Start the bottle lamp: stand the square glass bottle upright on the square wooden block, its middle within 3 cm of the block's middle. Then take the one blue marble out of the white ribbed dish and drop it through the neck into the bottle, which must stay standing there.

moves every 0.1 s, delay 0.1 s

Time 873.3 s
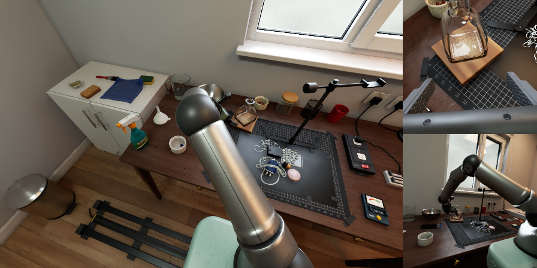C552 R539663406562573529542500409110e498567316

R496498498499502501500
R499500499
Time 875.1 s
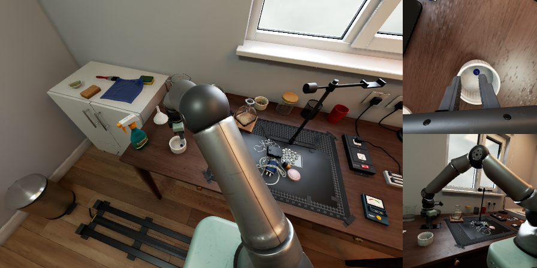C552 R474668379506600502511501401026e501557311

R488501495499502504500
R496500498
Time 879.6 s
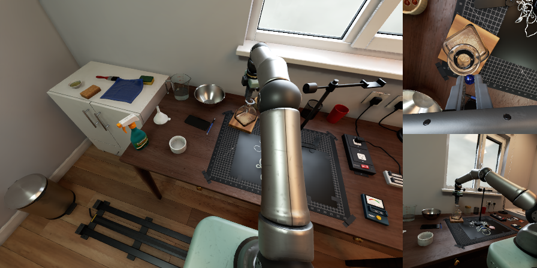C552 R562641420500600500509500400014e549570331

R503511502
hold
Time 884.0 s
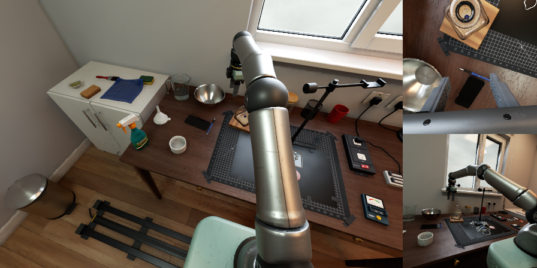C552 R540630419500600500509500400060e539566329

hold
hold
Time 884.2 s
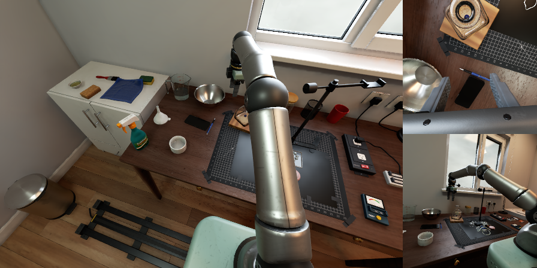C552 R540630419500600500509500400060e539566329

hold
hold
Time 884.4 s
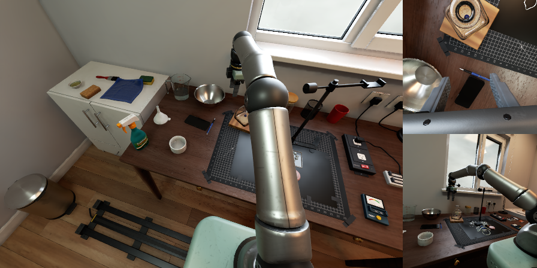C552 R540630419500600500509500400060e539566329

hold
hold
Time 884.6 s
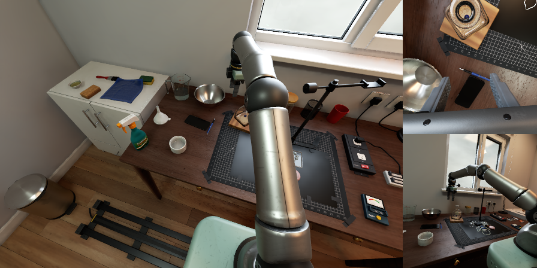C552 R540630419500600500509500400060e539566329

hold
hold
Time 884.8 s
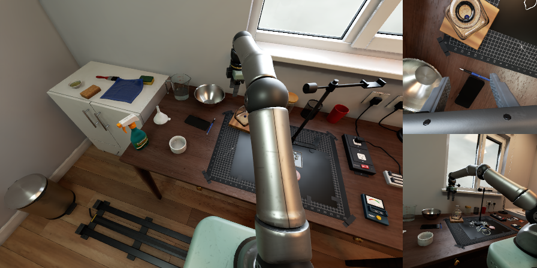C552 R540630419500600500509500400060e539566329

hold
hold
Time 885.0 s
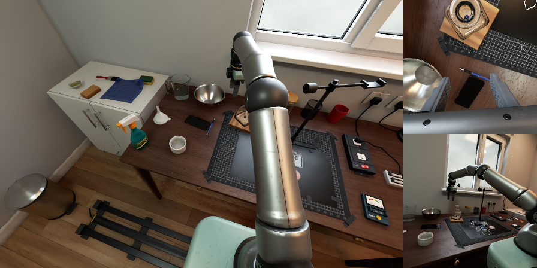C552 R540630419500600500509500400060e539566329

hold
hold
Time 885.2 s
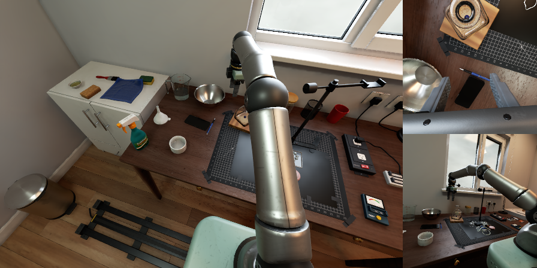C552 R540630419500600500509500400060e539566329

hold
hold
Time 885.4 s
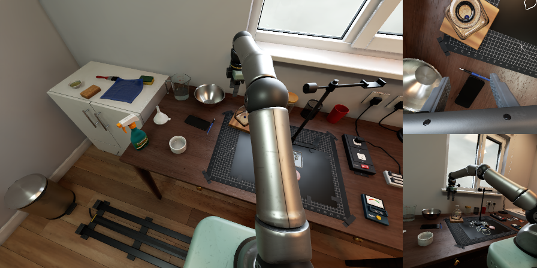C552 R540630419500600500509500400060e539566329

done
